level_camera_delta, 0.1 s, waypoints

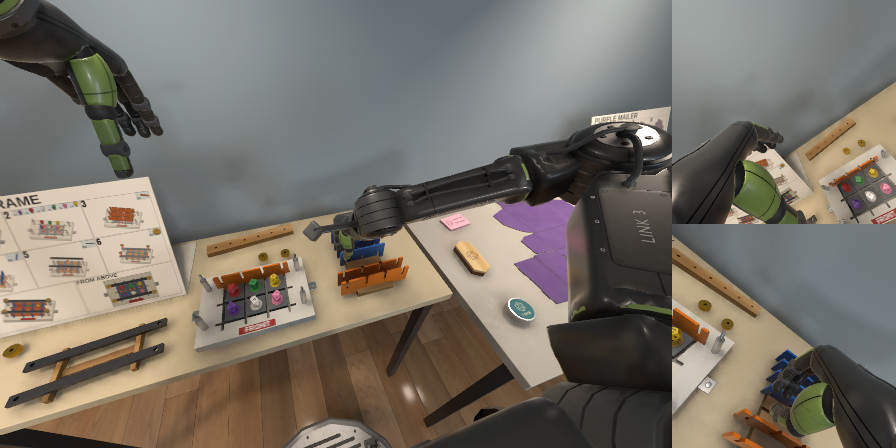R 21 429 372, 0 100 0, -29 0 96, 11, tips 15 34 124, 23 60 125, 6 60 125, -10 41 65, -22 39 60. L -245 125 282, 0 100 0, 29 0 -96, 96, tips 15 12 123, 21 -106 124, 4 -106 125, -13 -107 122, -28 -104 102. Base. Camera 549, 0 68 74, 100 0 0

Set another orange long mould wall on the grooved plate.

R567510504500498501501t500500500i500500500m500500500r500500500l500500500 L500500500500500500500 B500500500
